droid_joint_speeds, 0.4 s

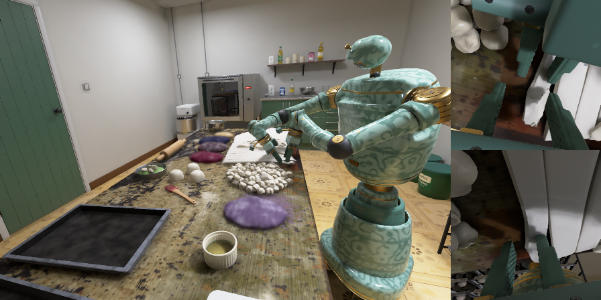R joints 77 32 -72 81 -128 132 21, 465 -161 29, -54 19 -82, -33 -94 0, 24. L joints 74 -11 -77 89 90 -127 115, 434 -141 45, 25 -7 -97, -31 -95 -1, 46. Torso joints 228. Base. Camera 916 831 445, -16 -94 -31, -98 18 -6

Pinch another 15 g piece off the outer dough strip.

[-0.09, -0.03, 0.05, -0.06, -0.10, -0.03, -0.04, 1.00, 0.00, 0.00, 0.00, -0.01, 0.00, 0.00, -0.01, 0.58, -0.002, 0.000, 0.000, 0.000]
